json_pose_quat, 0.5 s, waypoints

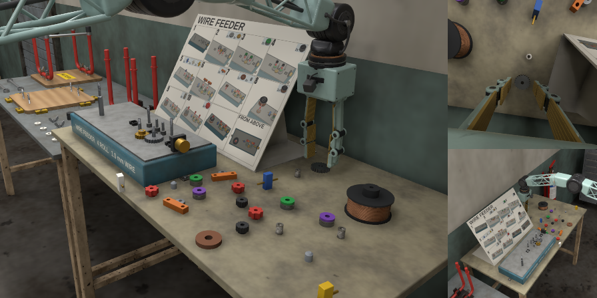R 1156 20 869, 7 0 -100, -2 100 0, 65. Base. Camera 309 -644 1308, 57 73 -38, 79 -61 1
{"arm": {"position": [1.156, 0.020, 0.869], "rotation": [0.033, -0.011, 0.999, 0.000], "gripper": 0.065}, "base": [0.000, 0.000, 0.000]}

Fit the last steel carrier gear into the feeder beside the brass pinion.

{"arm": {"position": [1.157, 0.020, 0.849], "rotation": [0.034, -0.011, 0.999, 0.000]}}
